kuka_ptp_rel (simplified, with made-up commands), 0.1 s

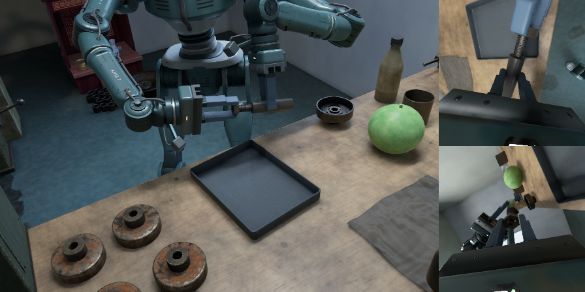R joints 83 -2 -115 40 17 66 172, 523 163 998, -29 95 -12, -16 -18 -97, 32. L joints 59 47 -48 113 -124 104 -21, 497 247 992, 36 7 -93, -87 -34 -37, 27. Torso joints 397. Camera 1254 243 1445, -79 -13 -60, -10 99 -8

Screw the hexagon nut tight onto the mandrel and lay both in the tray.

R: GRIP(0.1)
L: GRIP(0.1)
